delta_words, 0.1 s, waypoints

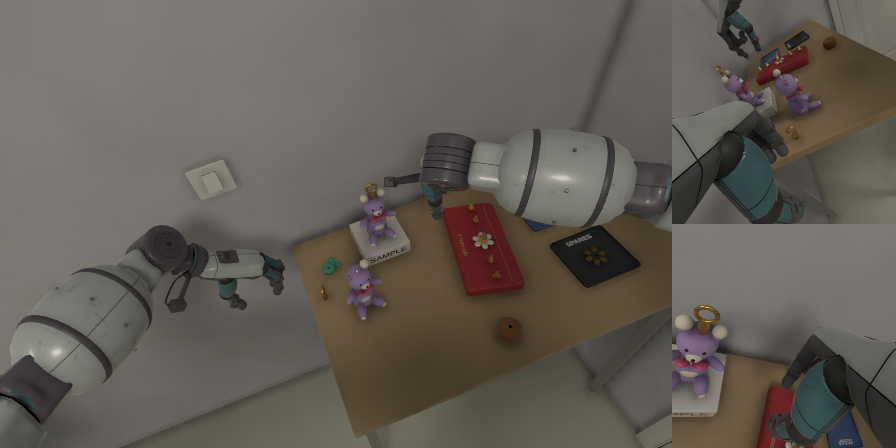R 111 704 620, 5 100 -1, 12 1 99, 24, tips 21 27 153, 22 89 155, 9 54 93. L -299 759 454, 0 100 0, -90 0 -44, 61, tips 21 -17 153, 30 -98 155, 6 -99 154. Base. Camera 872, -13 76 63, 99 16 0

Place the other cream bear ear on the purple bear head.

R right 25 down 11 away 18 tipaway 1 cw 6 tipleft 2t500500500i500500500m500500500 L away 1 cw 1 open 1t500500500i500500500m500500501 B500500499
